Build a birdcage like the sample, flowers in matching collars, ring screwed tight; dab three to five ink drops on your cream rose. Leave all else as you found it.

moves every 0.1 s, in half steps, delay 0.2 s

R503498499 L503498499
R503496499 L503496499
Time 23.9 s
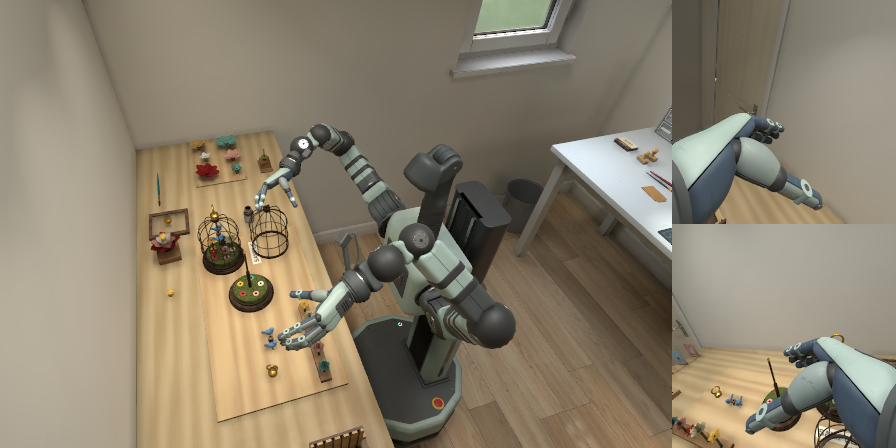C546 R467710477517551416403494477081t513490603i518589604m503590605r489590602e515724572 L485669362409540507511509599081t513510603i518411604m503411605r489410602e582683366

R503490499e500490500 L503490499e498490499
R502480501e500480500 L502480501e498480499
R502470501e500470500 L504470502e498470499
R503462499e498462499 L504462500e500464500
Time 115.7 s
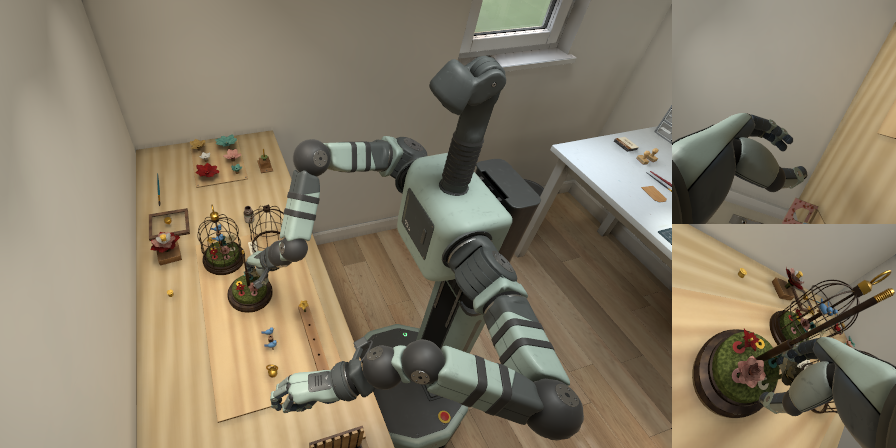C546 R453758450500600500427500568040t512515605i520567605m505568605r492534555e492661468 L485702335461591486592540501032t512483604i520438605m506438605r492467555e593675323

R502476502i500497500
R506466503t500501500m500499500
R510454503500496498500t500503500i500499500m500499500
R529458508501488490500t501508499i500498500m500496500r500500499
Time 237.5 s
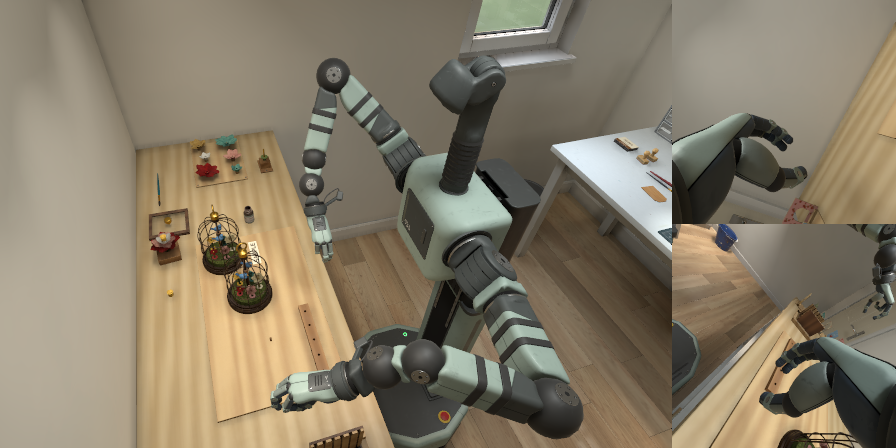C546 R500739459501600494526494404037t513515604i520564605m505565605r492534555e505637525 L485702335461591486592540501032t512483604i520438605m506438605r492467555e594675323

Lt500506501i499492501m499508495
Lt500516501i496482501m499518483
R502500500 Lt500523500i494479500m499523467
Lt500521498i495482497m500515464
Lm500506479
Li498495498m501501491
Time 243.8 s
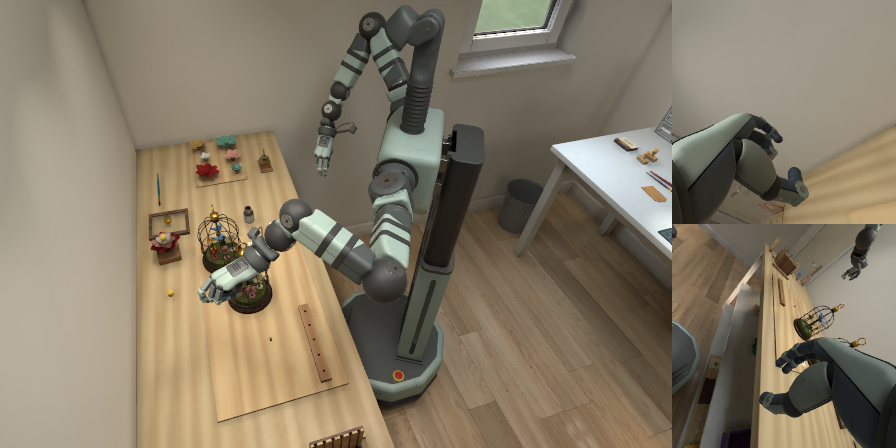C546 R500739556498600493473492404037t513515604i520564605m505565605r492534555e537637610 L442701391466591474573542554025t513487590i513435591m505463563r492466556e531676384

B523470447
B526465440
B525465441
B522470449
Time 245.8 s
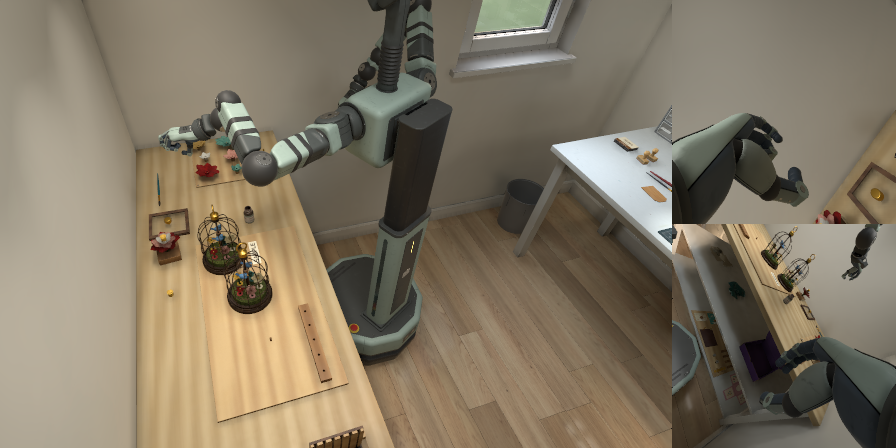C546 R521738637494600496426493433037t513515604i520564605m505565605r492534555e581637665 L384702527458591497590542508025t513487590i513435591m505463563r492466556e456676477

B540482440
B534485450
B524489465
B511495483
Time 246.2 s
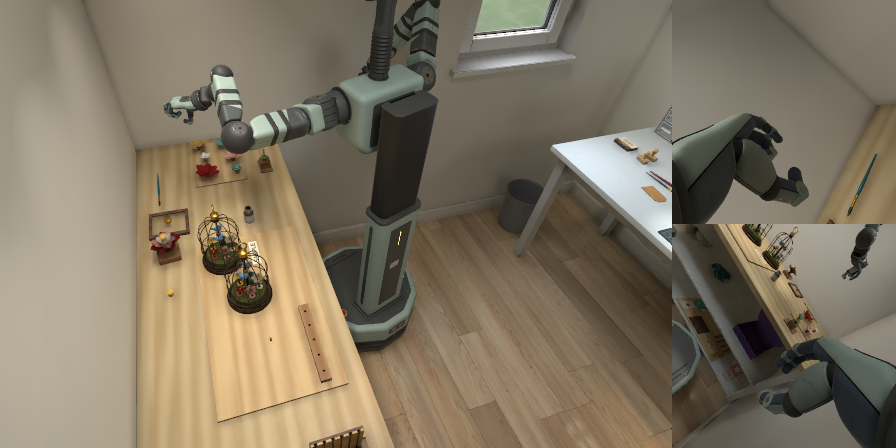C546 R529740662494600496416493446037t513515604i520564605m505565605r492534555e594637676 L375703578458591503590542491025t513487590i513435591m505463563r492466556e437677513

hold
hold
hold
hold
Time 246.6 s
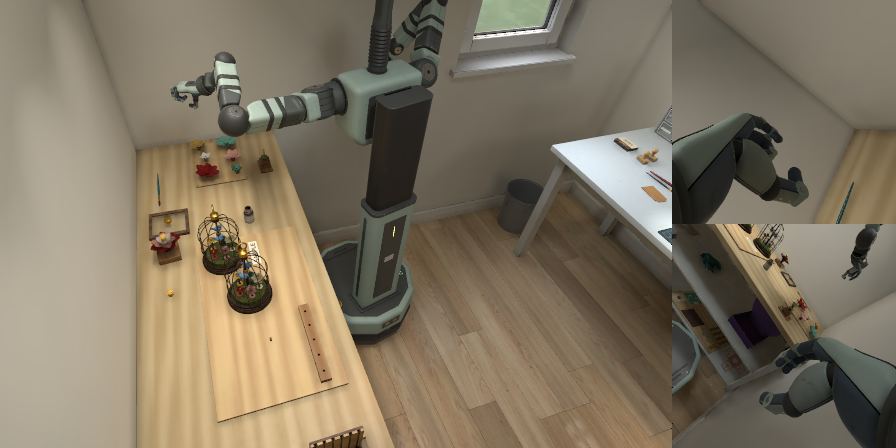C546 R534739668494600497413493452037t513515604i520564605m505565605r492534555e599637680 L375702595458591506590542486025t513487590i513435591m505463563r492466556e433676526

hold
hold
hold
hold
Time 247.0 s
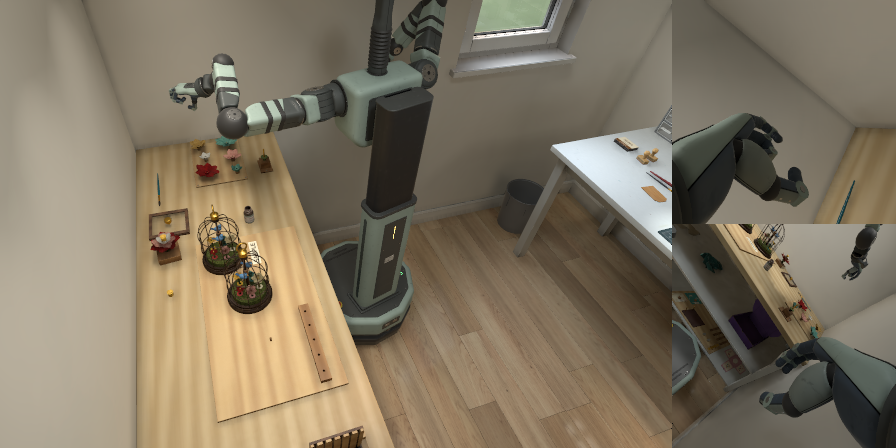C546 R533739668494600497413493452037t513515604i520564605m505565605r492534555e599637680 L374702594459591507590542486025t513487590i513435591m505463563r492466556e433676527

hold
E501500
E511499
E533498
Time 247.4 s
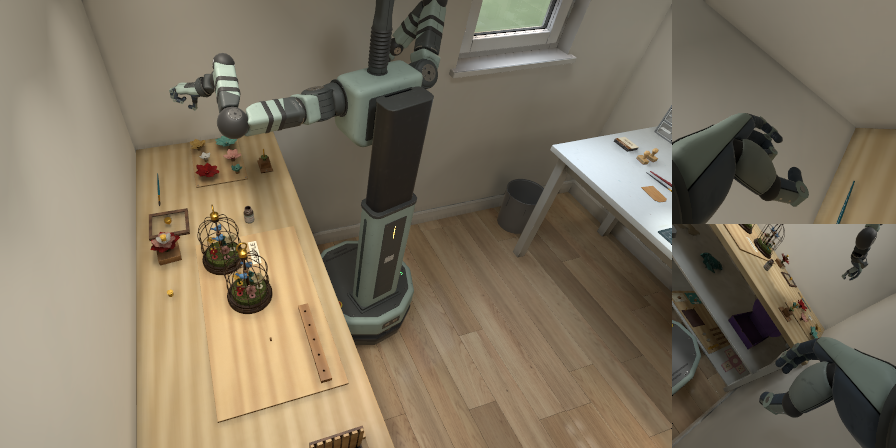C546 R534739668494600497413493452037t513515604i520564605m505565605r492534555e599637680 L374702594458591507590542486025t513487590i513435591m505463563r492466556e433676526

E564496
E595493
E623491
E643490
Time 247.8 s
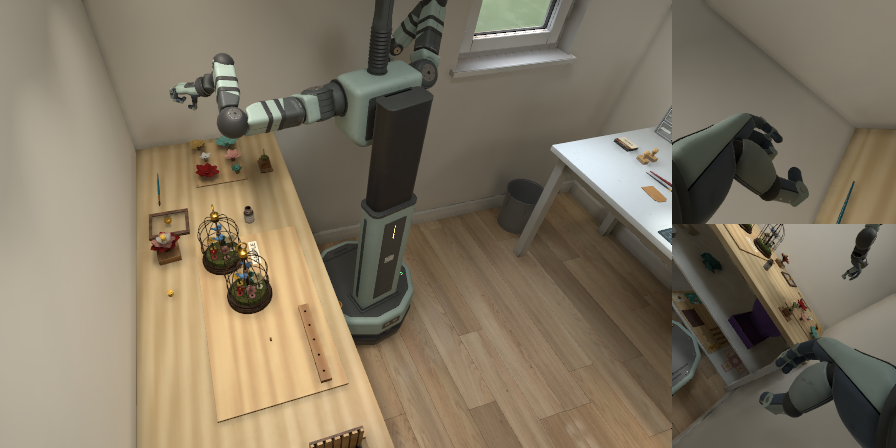C546 R533739668494600497413493452037t513515604i520564605m505565605r492534555e599637680 L374702594459591507590542486025t513487590i513435591m505463563r492466556e433676527

E654489
E655489
E646489
E628491
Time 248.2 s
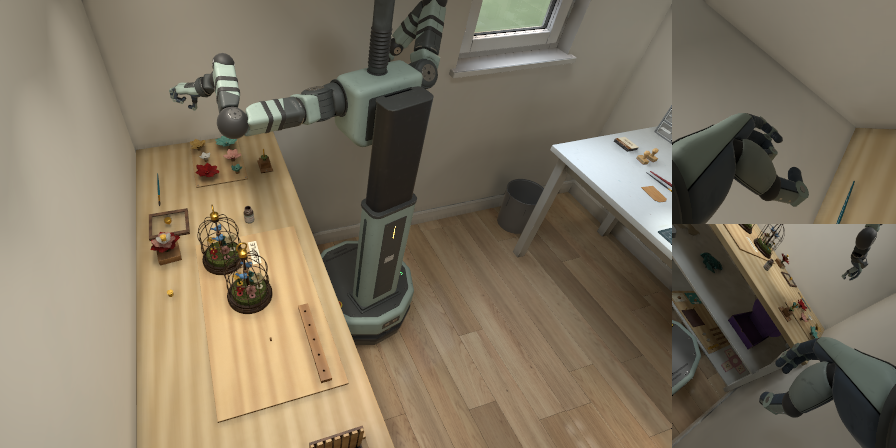C546 R533739668494600497413493452037t513515604i520564605m505565605r492534555e599637680 L374702594459591507590542486025t513487590i513435591m505463563r492466556e433676527

E602493
E570495
hold
hold
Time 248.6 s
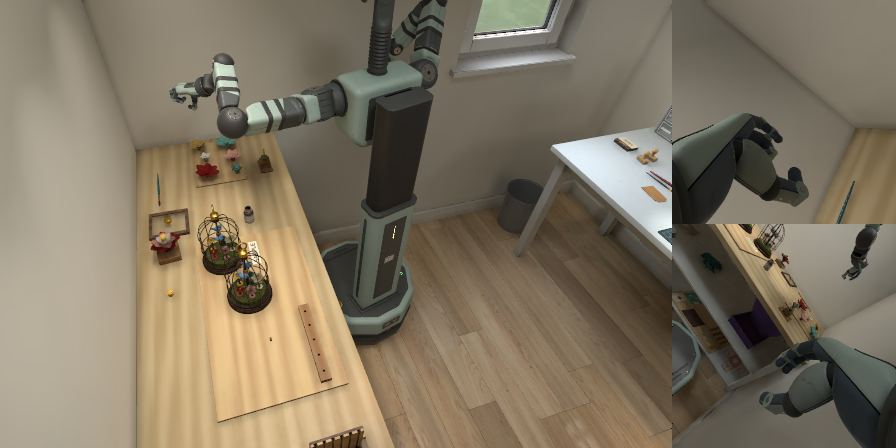C546 R533739668494600497413493452037t513515604i520564605m505565605r492534555e599637680 L374702594459591507590542486025t513487590i513435591m505463563r492466556e433676527

hold
hold
hold
hold
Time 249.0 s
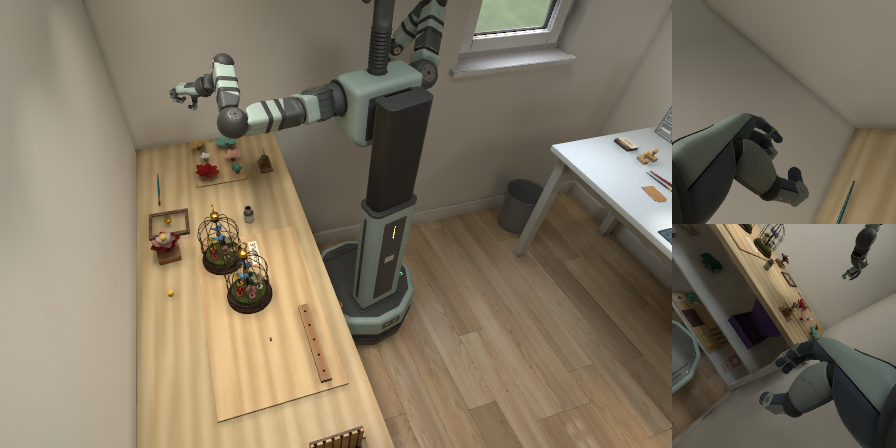C546 R533739668494600497413493452037t513515604i520564605m505565605r492534555e599637680 L374702594459591507590542486025t513487590i513435591m505463563r492466556e433676527

hold
L497510495500498502500t501498500i500503500
L488526489501494506500t501494500i501506500
L477550481502488513500t501491500
L466572475501486515500t501492500i501505500
L459584471501482515500t500499500i500505500
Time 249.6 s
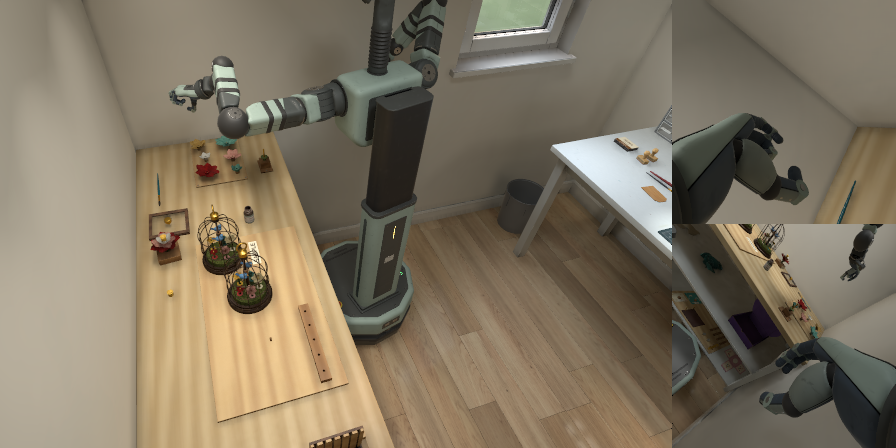C546 R533739668494600497413493452037t513515604i520564605m505565605r492534555e599637680 L372705593457590506589544488022t513485590i514438591m505463563r492466556e434676525

L457586469502480513500
L455588468501480506500t501500500
L455586468500482500500t500498500
L455586470500482498500t500500499i500501500
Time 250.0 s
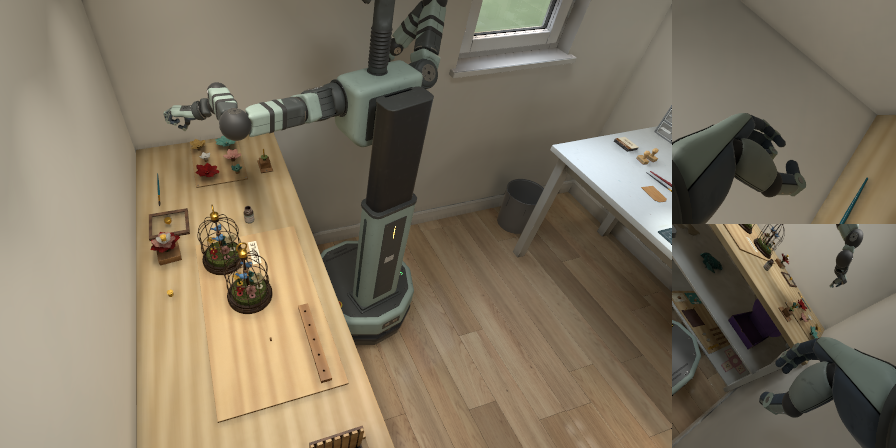C546 R533739668494600497413493452037t513515604i520564605m505565605r492534555e599637680 L363723587448585499585552499013t514479590i514444591m505463563r492466556e435676524

L453584470499480496500t500496498i501506498m500500498r500500498
L453584470498480489500t500499500i500500501m500501500r500500499
L453584470499482484500t500496500i500503499m500500499
L455582470498482479500t500500501i499497501m500500501r500500501
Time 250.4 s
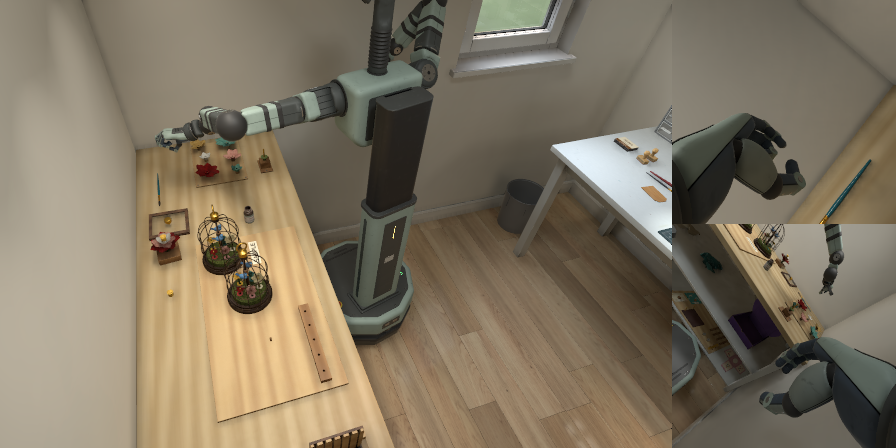C546 R533739668494600497413493452037t513515604i520564605m505565605r492534555e599637680 L352742580450586491585551511010t514478590i515446591m505463562r492466555e430681530

L459576473496482479500
L469556480497486483500i500498501
L480534486500492490500
L493512493501496496500e499518516
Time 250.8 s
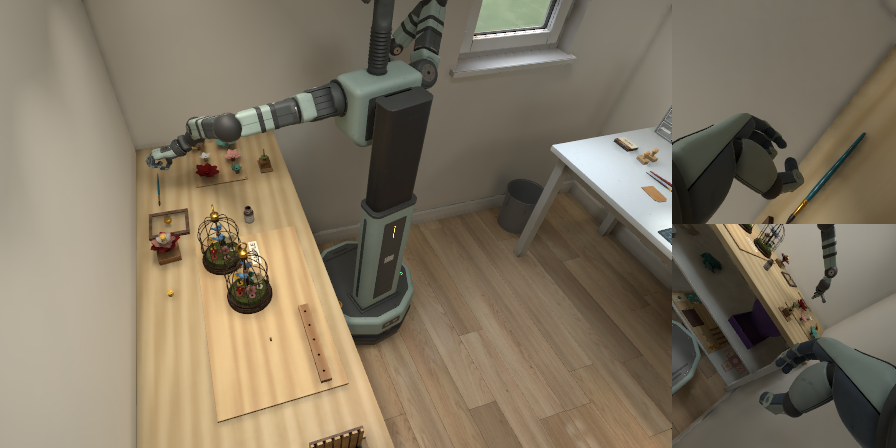C546 R533739668494600497413493452037t513515604i520564605m505565605r492534555e599637680 L342761574464592483589539523009t514476590i515445591m505464562r492466555e425690542

L501500496
L503498496500500500500
hold
hold
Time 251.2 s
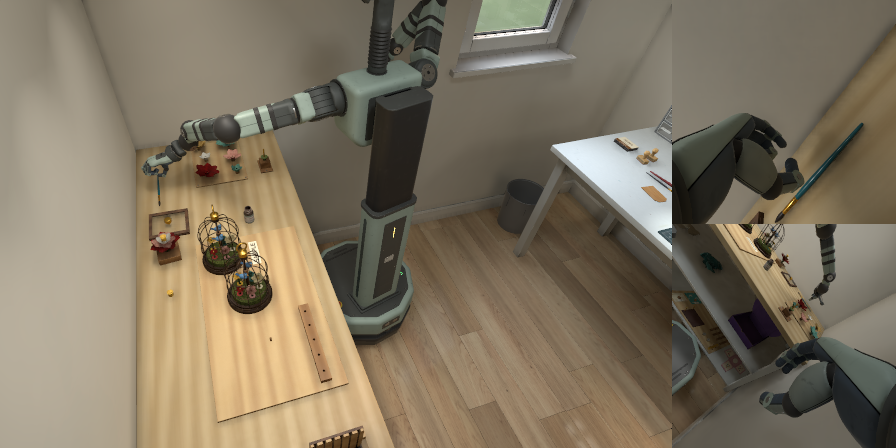C546 R533739668494600497413493452037t513515604i520564605m505565605r492534555e599637680 L340766572470594482590534526009t514476590i515445592m505464562r492466556e424694545

L502500502501500496500
L504504503502498490500
L501510504505498485500
L501516506507498477500
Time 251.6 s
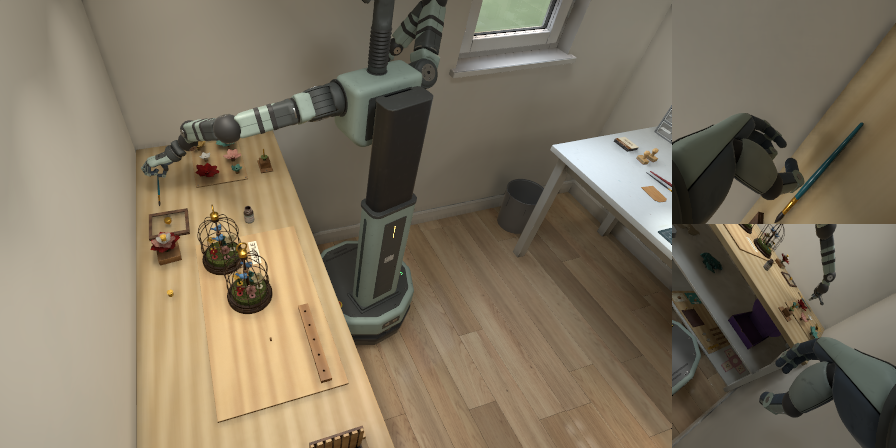C546 R533739668494600497413493452037t513515604i520564605m505565605r492534555e599637680 L340766572471594482591533526009t514476590i515445592m505464562r492466556e424694546

L501522506508496471500
L500526508510496471500
L500526508509496473500
L503526505506498479500
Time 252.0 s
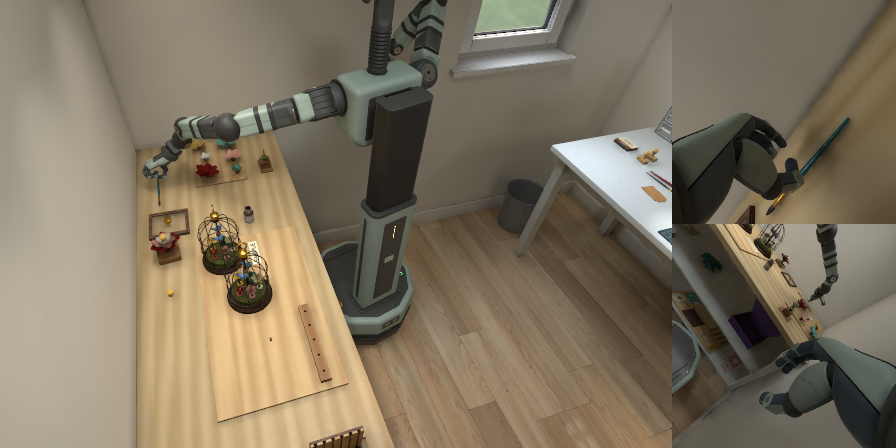C546 R533739668494600497413493452037t513515604i520564605m505565605r492534555e599637680 L340770573487598486594516529009t514476590i515445592m505464562r492466556e422696552

L504526501504498489500
L505522497
L505516495500500500500
L503508496
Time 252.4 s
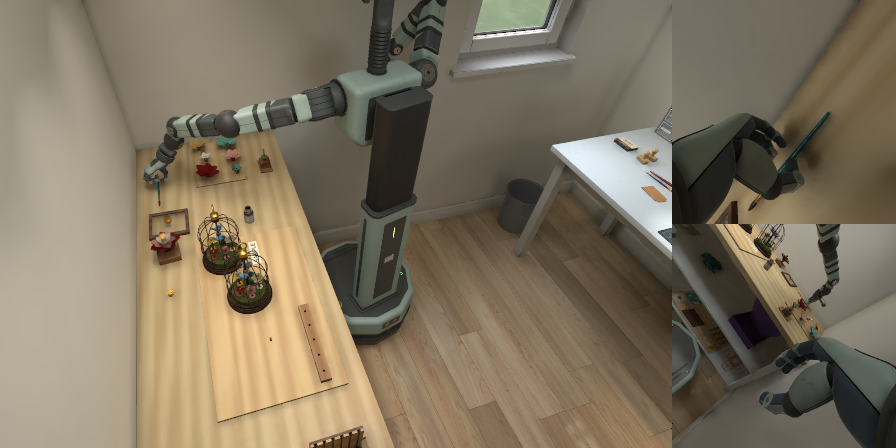C546 R533739668494600497413493452037t513515604i520564605m505565605r492534555e599637680 L340776575503600492595500531009t514476590i515445592m505464562r492466556e421700562

hold
hold
Lt500498500i500502500
Lt500495500i500505500
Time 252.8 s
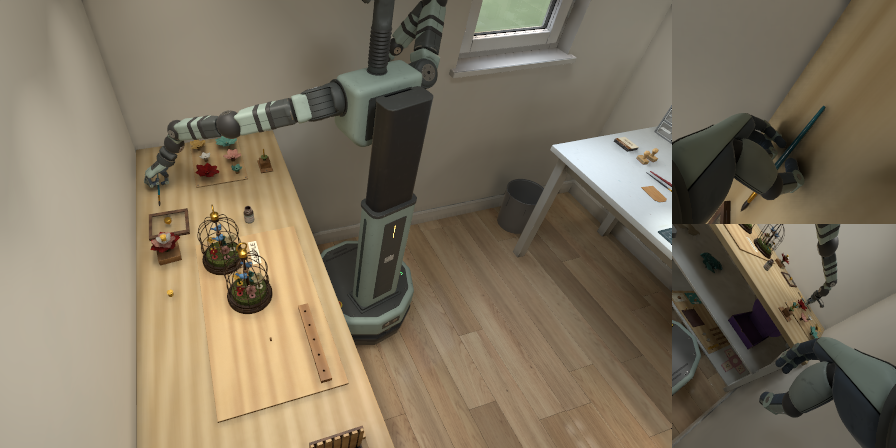C546 R533739668494600497413493452037t513515604i520564605m505565605r492534555e599637680 L340779574503600492595500531009t514476590i515445592m505464562r492466556e422702564

hold
L504498499i500505500
Li500505500
Lt500499500i500505500
Lt500498500i501505500
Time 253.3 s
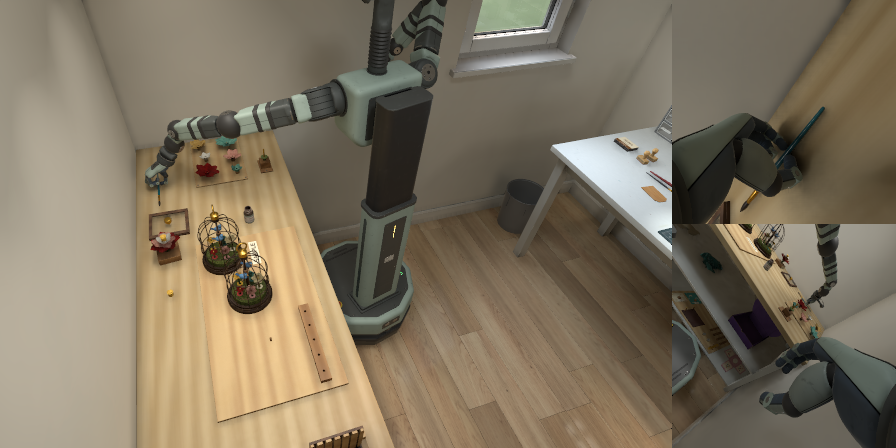C546 R533739668494600497413493452037t513515604i520564605m505565605r492534555e599637680 L340779575503600492595500531002t514472590i515450592m505464562r492466556e422702564

Lt500496500i501505500
Lt500499499i500501499
Lt501497498i501502498m500500498r500500498
Lm500500497
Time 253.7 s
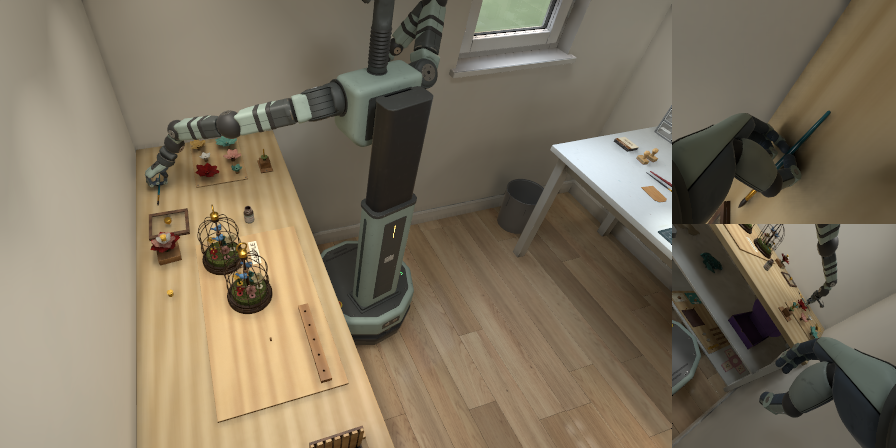C546 R533739668494600497413493452037t513515604i520564605m505565605r492534555e599637680 L340779575503600492595500532000t514471591i516455592m505464562r492466556e422702563

L502496498t501496498i501504498r500500497
L504490499m500500497
L504482501r500500498
L502472500i500504498m500500497r500500498
